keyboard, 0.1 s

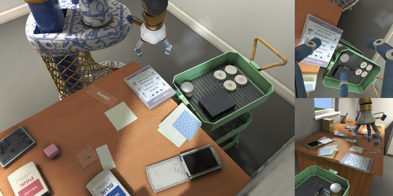R 19 643 683, -1 95 30, 84 -16 53, 94, tips 0 -57 147, 47 27 147, -47 27 147. Camera 819, 0 82 57, 100 0 0

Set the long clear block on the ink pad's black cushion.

> a15 f4 s9 i2 e9 l1 x7 thumb 0 4 1 index -6 -4 -1 middle 6 -4 -1
